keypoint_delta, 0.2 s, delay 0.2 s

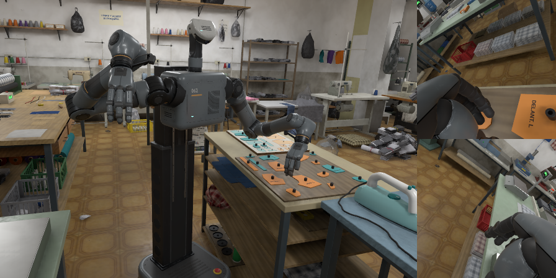R -231 184 871, 0 100 0, 13 0 -99, 96, tips 17 -13 122, 29 106 123, 6 107 125, -18 107 121. L 391 508 1279, -1 100 0, 51 0 86, 27, tips 17 -25 124, 25 -68 125, 6 -69 124, -13 -40 67. Base. Camera 583, 1 28 96, 100 -4 0

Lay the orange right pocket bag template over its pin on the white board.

R500500500500500499500501499 L500517429506501500493500498t500501500i500500500m500500500r500500500 B500500500
